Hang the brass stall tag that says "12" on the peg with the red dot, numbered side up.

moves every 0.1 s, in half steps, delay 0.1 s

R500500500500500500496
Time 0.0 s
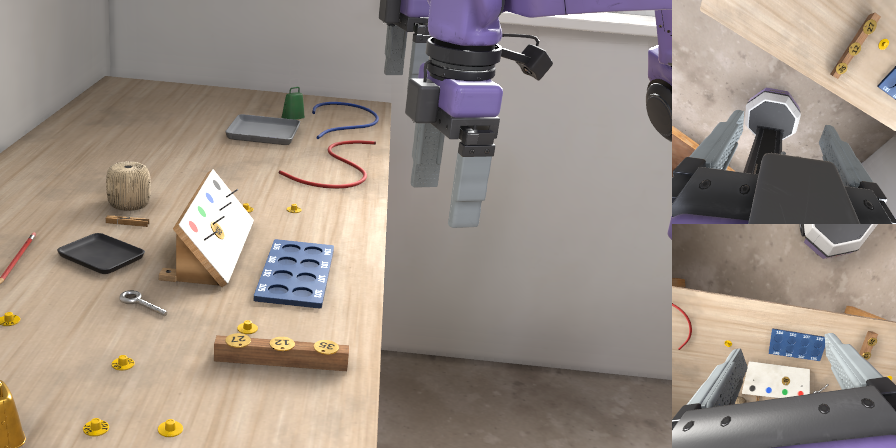C524 R530577559500600500526500403094e598505512 L531579448500600500474500597094e609515417

R496504491500490500500
R488510476500476500497
R478518455500460500500
R471526440500446500496
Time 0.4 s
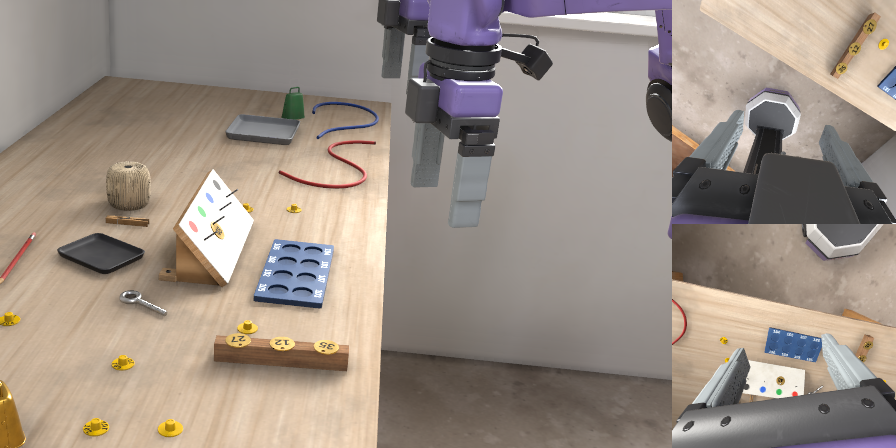C524 R529578557500600500534500406087e598505512 L531579448500600500474500597094e609515417

R465530429500436500500
R464534425500430500497e490508488
R464534425500430500500e488510488
R465534427500430500496e486512488
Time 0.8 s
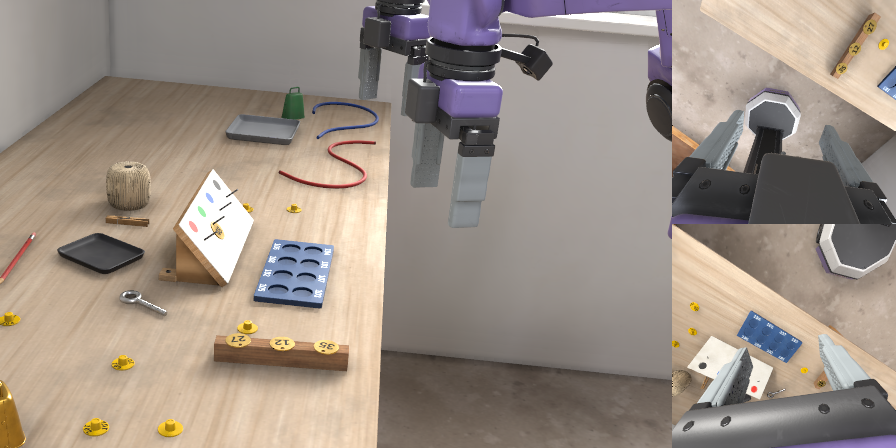C524 R523583545500600500567500426080e597506510 L531579448500600500474500597094e609515417

R463534427498430500500e483512493
R463536427498430500496
R463538427498430500500e479508510
R465540427500430502497e479506518
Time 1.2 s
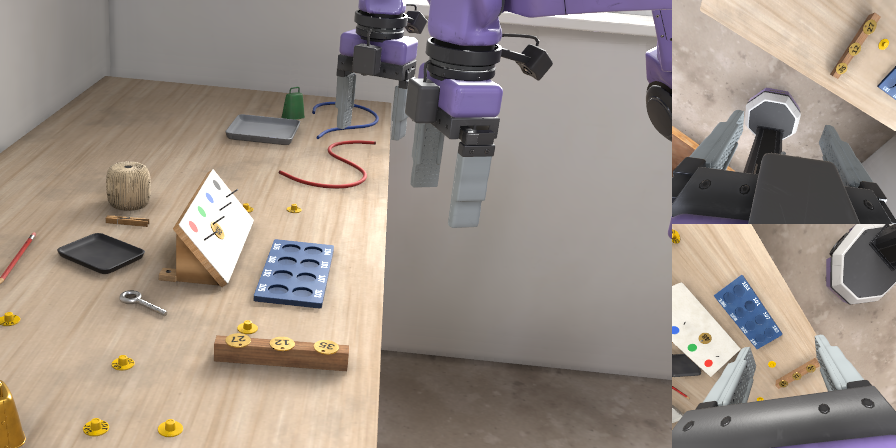C524 R516589532500600500592500460072e593508509 L531579448500600500474500597094e609515417

R465538427500430502500e476510514
R465538427498430502496e470516505
R465540427498430500500
R465542427498430500496
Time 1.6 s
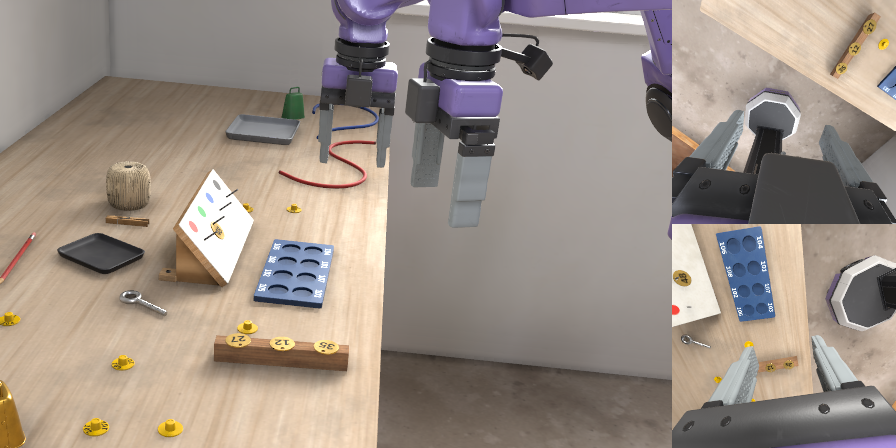C524 R511595521500600501600500497065e589510511 L531579448500600500474500597094e609515417

R465544429500430500500
R465544431500430500497
R466546433498430502500
R468548433498430502500e462540491
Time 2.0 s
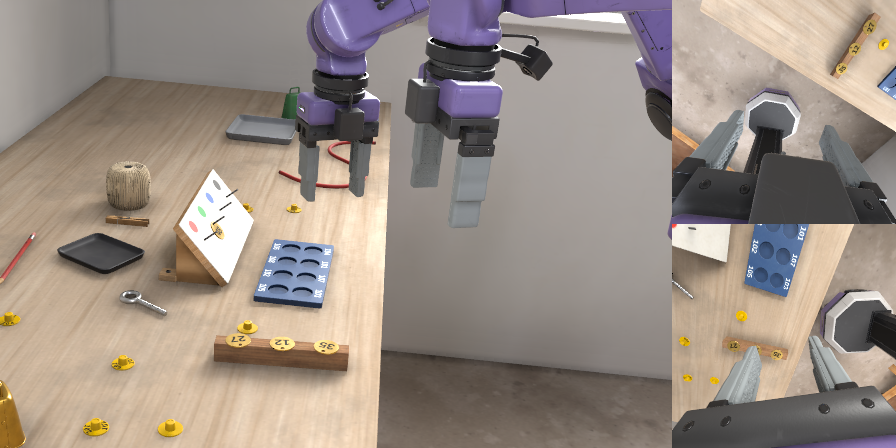C524 R504604506501600500590499544058e582515510 L531579448500600500474500597094e609515417

R468550435498430502500e461544487
R468554435500430500500
R468556437500430500500
R471560440500430500497
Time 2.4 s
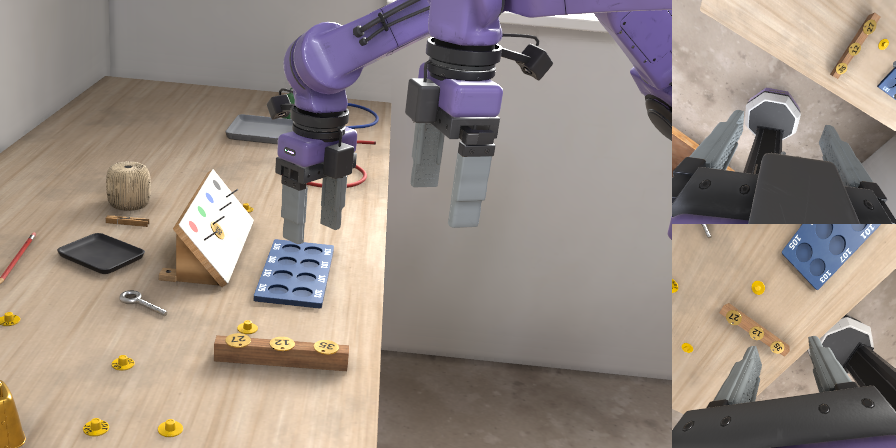C524 R499613495500600500563500577058e575523508 L531579448500600500474500597094e609515417

R472564446498430502497
R475568450498430502500
R481566459498436502500
R487562470500446500500
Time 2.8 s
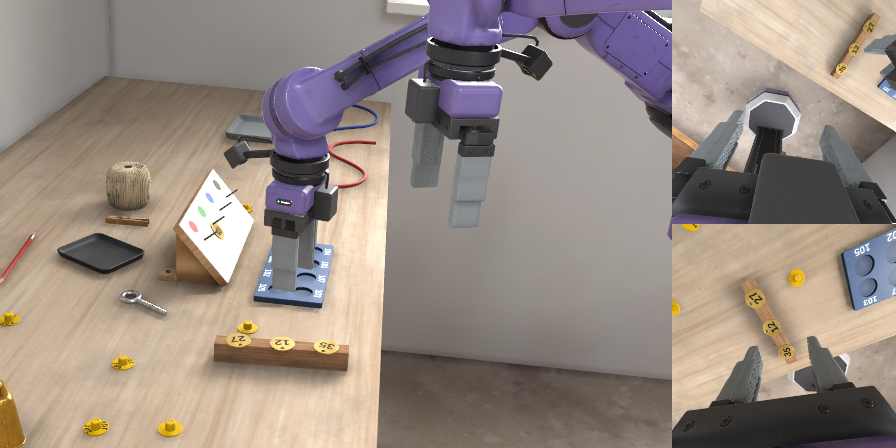C524 R494624485500600500525500597055e568533507 L531579448500600500474500597094e609515417

R491554481500460500500
R494546489500476500500
R497532496498488502500
hold
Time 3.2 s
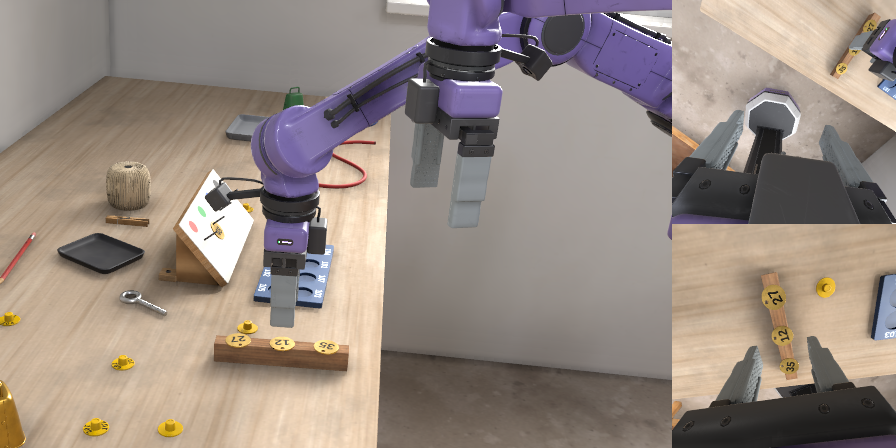C524 R492633482501600500503500600055e564542507 L531579448500600500474500597094e609515417

hold
hold
R500502500
R500514498
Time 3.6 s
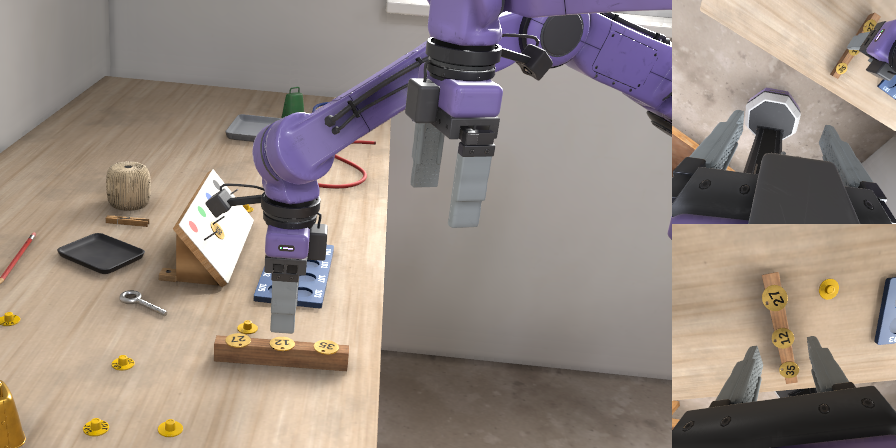C524 R492635482500600500501500600055e563542507 L531579448500600500474500597094e609515417

R500528498502502500500
R500538498
R500542498
R500536498500502500500e494524491
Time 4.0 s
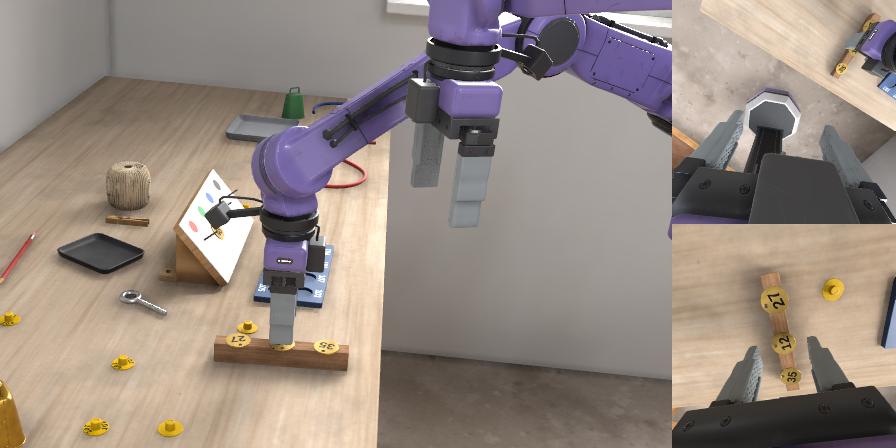C524 R492639481500600500502500600055e563545506 L531579448500600500474500597094e609515417

R500528498500502500495e497520492
R500518500e499512494
hold
R500504500
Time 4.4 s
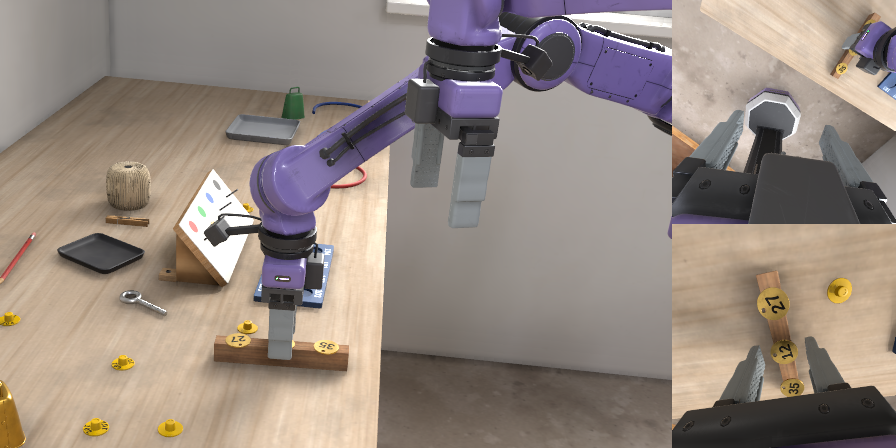C524 R492644481500600501503499600050e562549505 L531579448500600500474500597094e609515417

hold
R500500500500500500494
hold
R500500500500500500460
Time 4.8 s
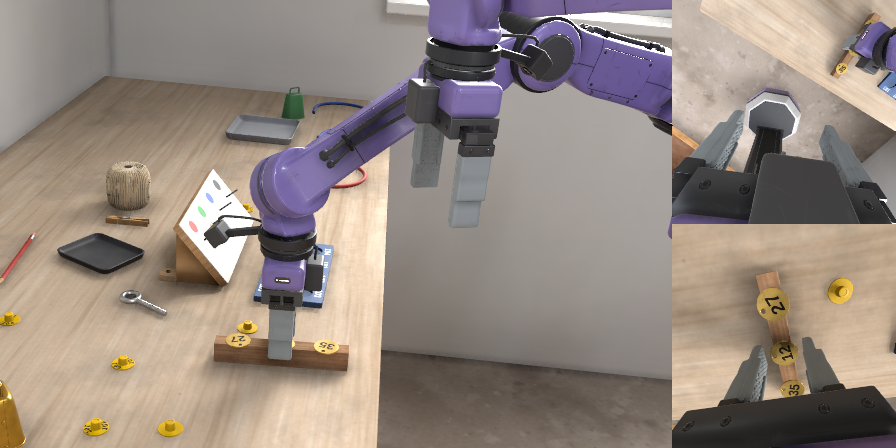C524 R492645481500600501503499600044e562549505 L531579448500600500474500597094e609515417

R500498500500500500460
R500498500500500500490
R500498500498500500490
R502498500498500500490
hold
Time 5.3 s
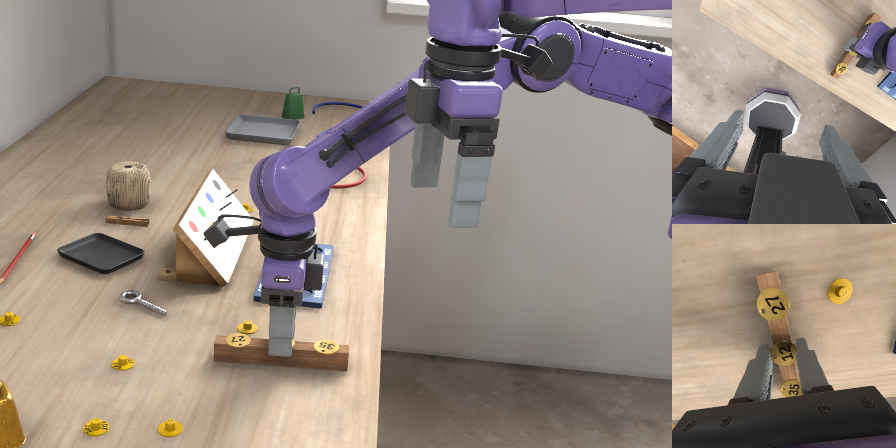C524 R492645481500600500503500600031e562549505 L531579448500600500474500597094e609515417

hold
R500500500
hold
hold
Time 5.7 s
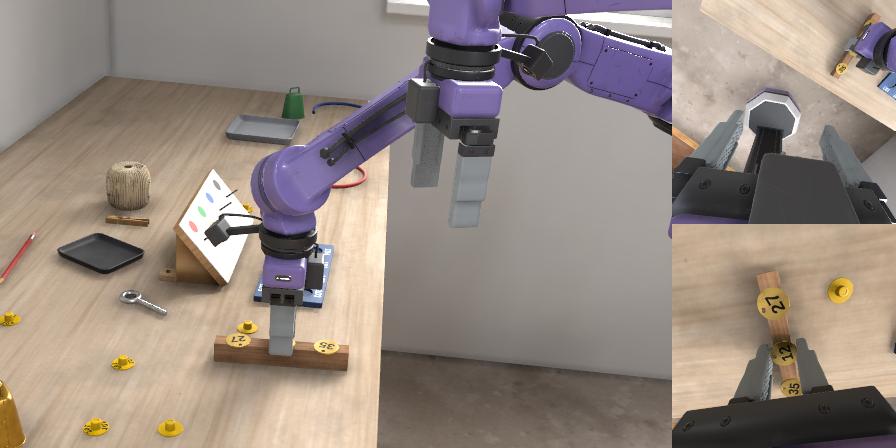C524 R492644481500600500503500600031e562548505 L531579448500600500474500597094e609515417

hold
R500484500500502502500
R500468502498506502500
R497454507493518507500
R494446511486530513500
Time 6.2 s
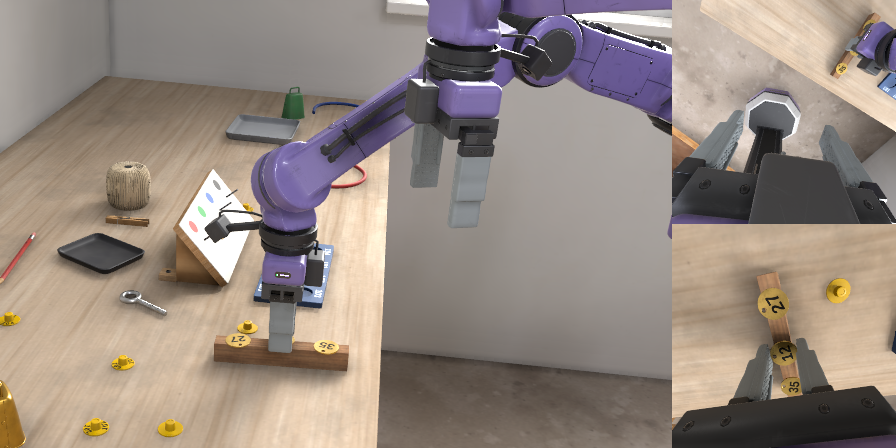C524 R492642481499600500504500600031e562547505 L531579448500600500474500597094e609515417

R490442524481544520500
R487440539478552522500
R483444552476558525500
R480450560474558525500e531434535
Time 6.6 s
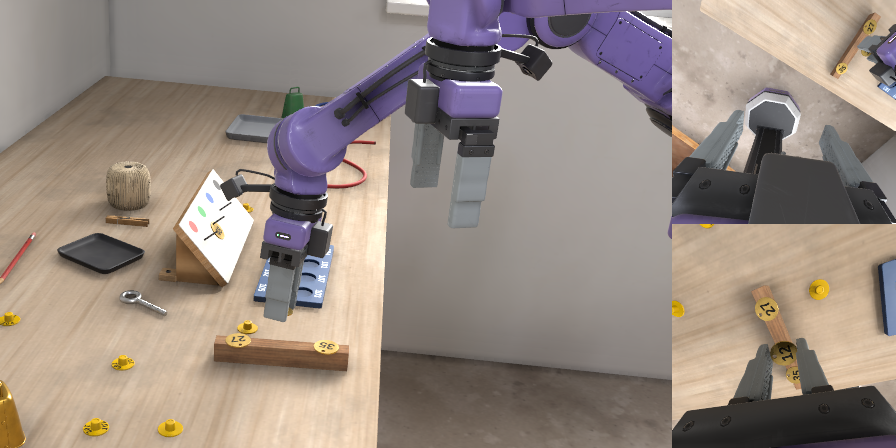C524 R490633485488599491526512596031e566535509 L531579448500600500474500597094e609515417

R477458567474558525500
R478464573476558525500
R477470575476558525500
R475474578476558525500
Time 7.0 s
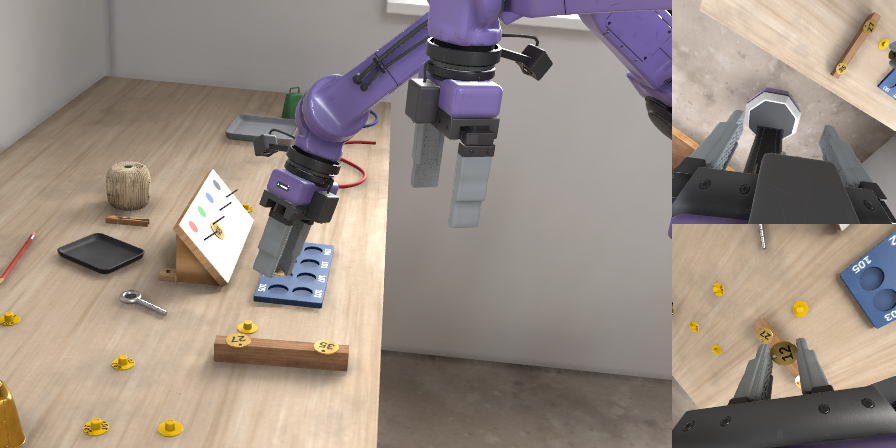C524 R487625496469594483554532578031e571524516 L531579448500600500474500597094e609515417

R475480579474560525500
R474482580474560525500
R474488582476558527500
R472492582476558527500
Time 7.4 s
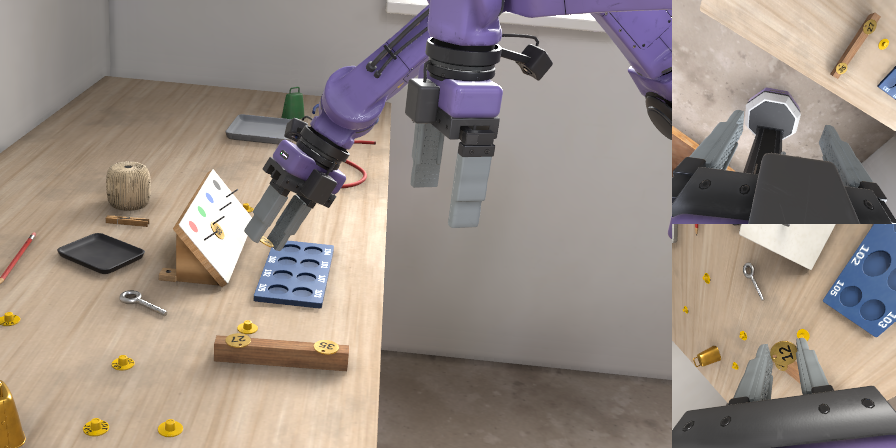C524 R482621510449585484571552548031e573519525 L531579448500600500474500597094e609515417

R472498582476558527500
R470502581474558525500
R469508577476556525500e487526575
R471514568480552522500e484534570
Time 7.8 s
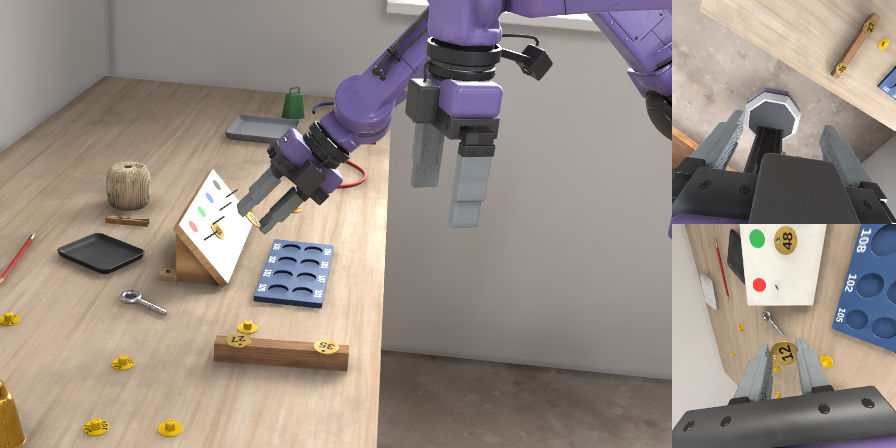C524 R477620524433574493572568513031e572520537 L531579448500600500474500597094e609515417

R475516551485540517500e483534554
R482516536488528512500e486530535
R487510519e491518518
R495504507
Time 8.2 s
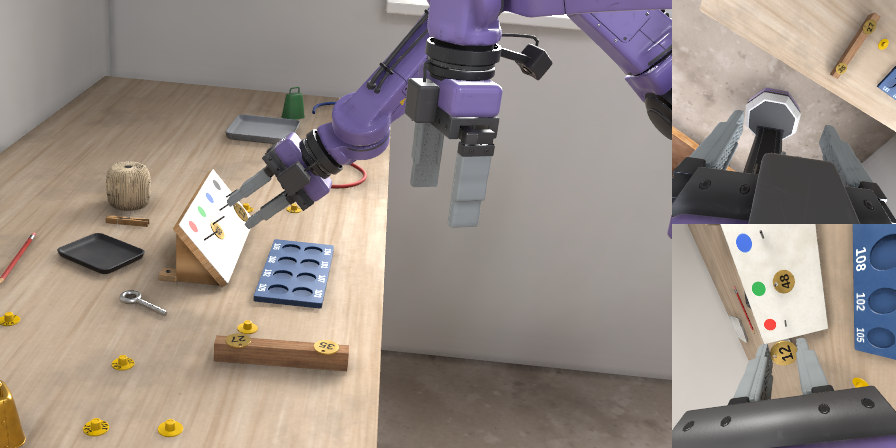C524 R472623534425566504565575487031e570525547 L531579448500600500474500597094e609515417

hold
hold
R502500500500502500500
hold
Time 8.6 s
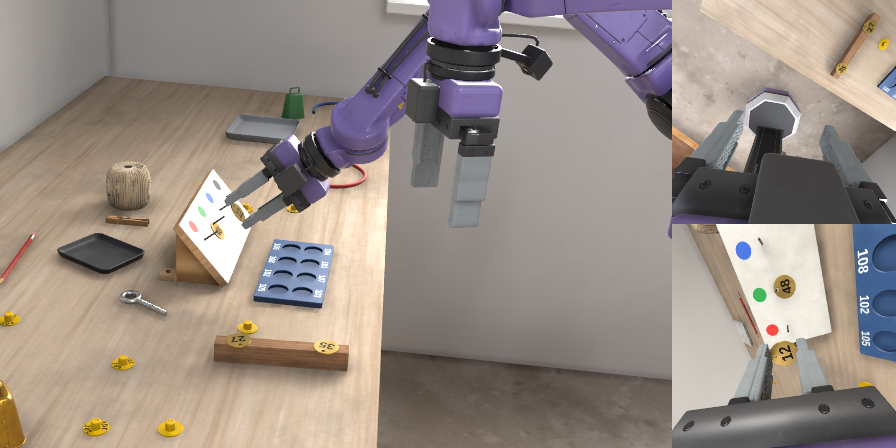C524 R472623535424565505563576484031e569526548 L531579448500600500474500597094e609515417

R500508500
R497520505
R493534507
R490544510500502502500
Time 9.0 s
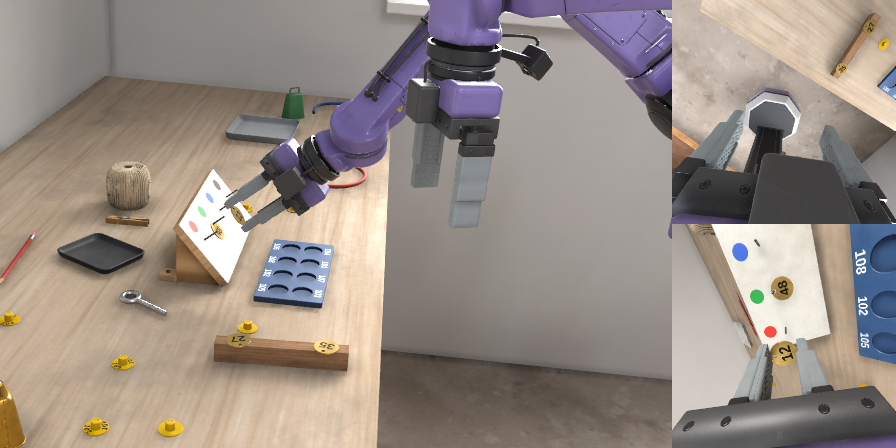C524 R471625536424565506563576484031e568527548 L531579448500600500474500597094e609515417

R483542509
R481536505
R480524503
R484516501
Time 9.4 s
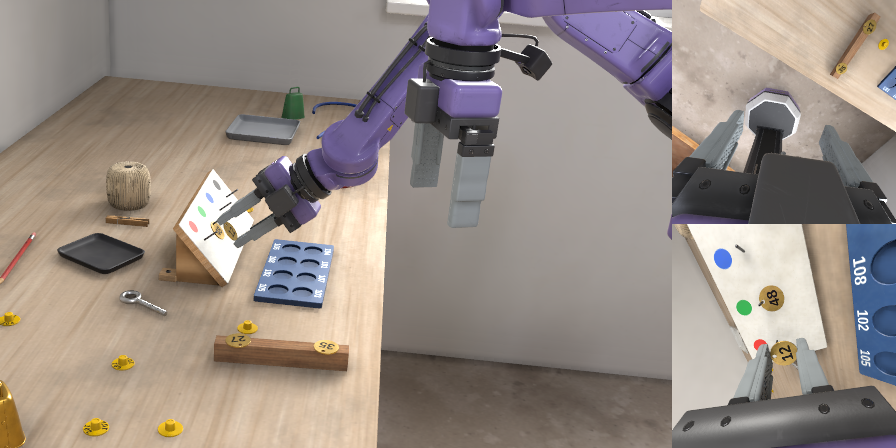C524 R468632537424564507562576483031e565533549 L531579448500600500474500597094e609515417

R486512500
R486510500
R488510500
R486510500
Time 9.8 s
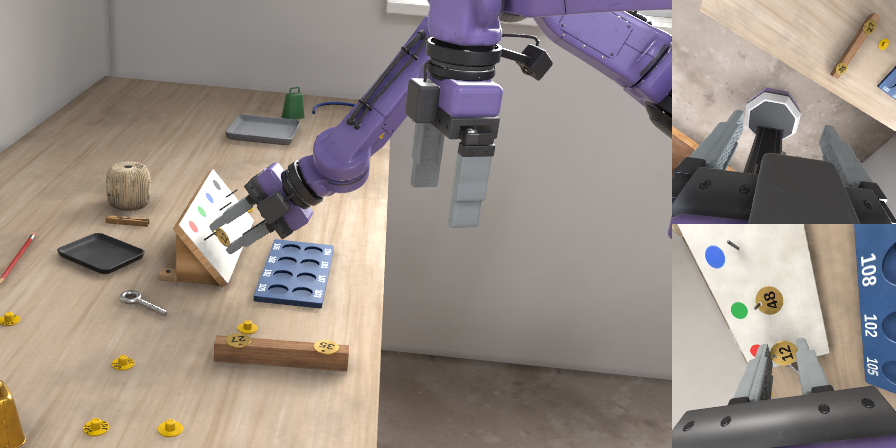C524 R466635537423564506562576483031e563537548 L531579448500600500474500597094e609515417

R486510500
R486512502
R488510502
R490508502
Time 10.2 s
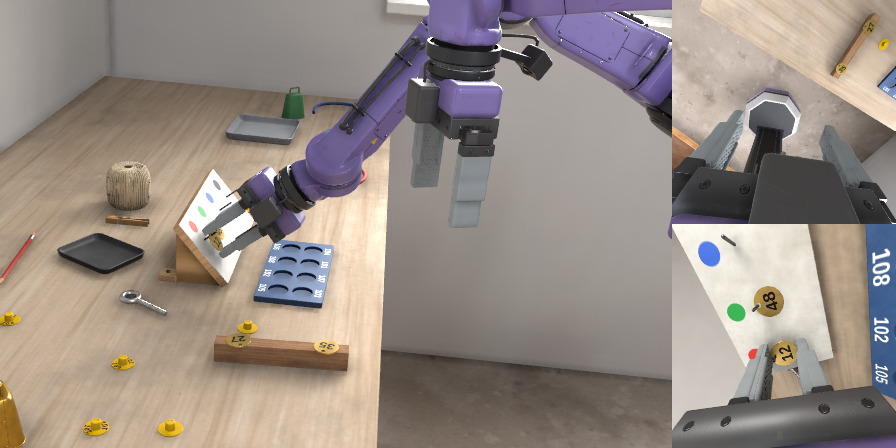C524 R463637538423564506562576483031e561539547 L531579448500600500474500597094e609515417

R494506499
R496502499
hold
hold
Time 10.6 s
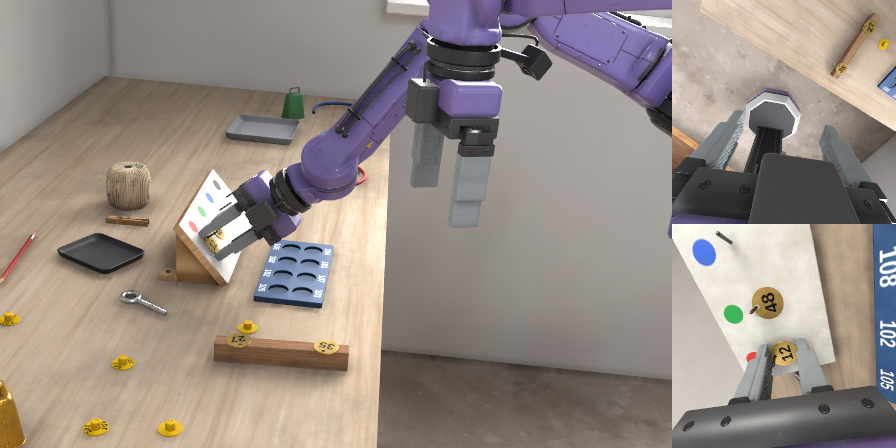C524 R462638538423564506562576483031e560541546 L531579448500600500474500597094e609515417

hold
R500500502500500500525
hold
hold
hold
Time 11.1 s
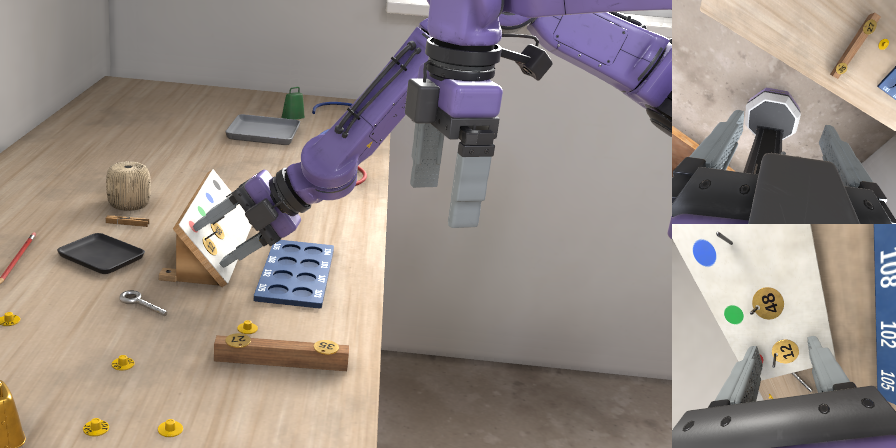C524 R462638538423564506562576483056e560541547 L531579448500600500474500597094e609515417

R510492498500500500514
R524480496e515476514
R540458495500500500513e528454519
R556438494
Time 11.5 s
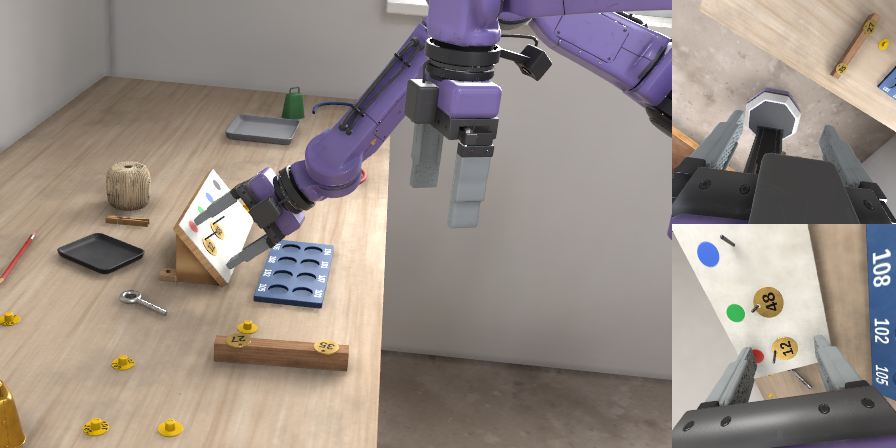C524 R464636537423564506562576483082e561540547 L531579448500600500474500597094e609515417

R566420494500500500511
R570412494
R562414495
R550426497e556432494
